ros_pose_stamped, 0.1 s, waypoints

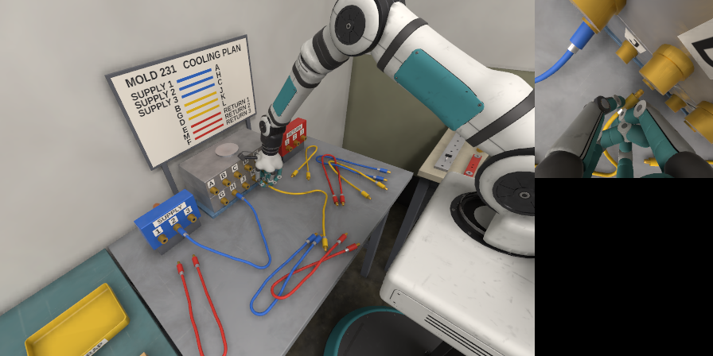R 679 -32 56, 14 11 -98, -16 -98 -13, 14, tips 0 -10 148, -13 4 119, 11 15 150, -6 15 148, 20 7 92. Base. Camera 140 459 678, 57 -53 -63, -73 -68 -9
pose: {position: {x: 0.6794, y: -0.0324, z: 0.0557}, orientation: {x: -0.993, y: 0.084, z: -0.066, w: 0.059}}
gripper: {position: 0.0138}
thumb: {thumb_x: 0.0000, thumb_y: -0.0102, thumb_z: 0.1480}
index: {index_x: -0.0135, index_y: 0.0043, index_z: 0.1195}
middle: {middle_x: 0.0106, middle_y: 0.0146, middle_z: 0.1500}
ring: {ring_x: -0.0059, ring_y: 0.0153, ring_z: 0.1479}
little: {little_x: 0.0198, little_y: 0.0072, little_z: 0.0920}
base: {forward: 0.0000, left: 0.0000, turn_left: 0.000}

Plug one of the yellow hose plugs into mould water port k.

pose: {position: {x: 0.6872, y: -0.0312, z: 0.0555}, orientation: {x: -0.993, y: 0.092, z: -0.054, w: 0.057}}
gripper: {position: 0.0013}
thumb: {thumb_x: 0.0000, thumb_y: 0.0114, thumb_z: 0.1333}
index: {index_x: -0.0152, index_y: 0.0049, index_z: 0.1169}
middle: {middle_x: -0.0007, middle_y: -0.0015, middle_z: 0.1399}
ring: {ring_x: 0.0009, ring_y: -0.0002, ring_z: 0.1385}
little: {little_x: 0.0202, little_y: 0.0068, little_z: 0.0938}
base: {forward: -0.0002, left: -0.0001, turn_left: 0.000}
